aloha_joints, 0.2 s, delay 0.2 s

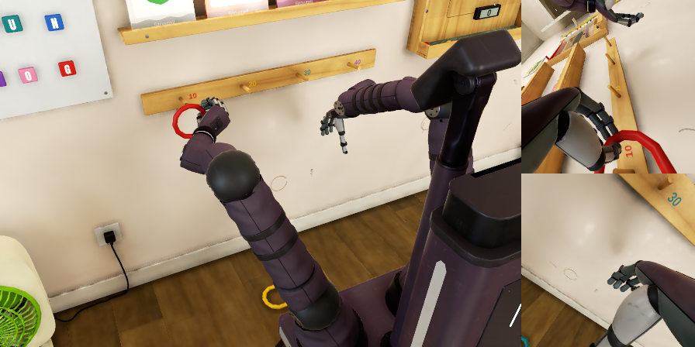R joints -47 24 -45 104 -14 24 14, 640 -219 597, 0 0 -100, 100 0 0, 114, tips 15 -24 137, 21 109 141, 4 109 141, -13 110 136, -28 111 118. L joints 12 11 12 118 -53 -45 -52, 720 206 767, 99 3 -11, -6 95 -30, 10, tips 15 -27 140, 21 -52 140, 3 -52 141, -12 -46 136, -27 -49 121. Torso joints 52. Camera -479 554 1442, 74 -33 -59, -41 -91 -1
[0.216, 0.199, 0.201, 2.068, -0.923, -0.783, -0.916, 0.09, 0.015, -0.027, 0.140, 0.021, -0.052, 0.140, 0.003, -0.052, 0.141, -0.012, -0.046, 0.136, -0.027, -0.049, 0.121, -0.815, 0.415, -0.780, 1.810, -0.237, 0.419, 0.241, 1.00, 0.015, -0.024, 0.137, 0.021, 0.109, 0.141, 0.004, 0.109, 0.141, -0.013, 0.110, 0.136, -0.028, 0.111, 0.118, 0.052]

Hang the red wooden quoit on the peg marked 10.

[0.222, 0.188, 0.200, 2.026, -1.000, -0.801, -0.884, 0.00, 0.015, -0.047, 0.134, 0.020, -0.040, 0.136, 0.004, -0.044, 0.137, -0.012, -0.046, 0.136, -0.027, -0.049, 0.121, -0.816, 0.415, -0.780, 1.810, -0.237, 0.419, 0.241, 1.00, 0.015, -0.024, 0.137, 0.021, 0.109, 0.141, 0.004, 0.109, 0.141, -0.013, 0.110, 0.136, -0.028, 0.111, 0.118, 0.052]
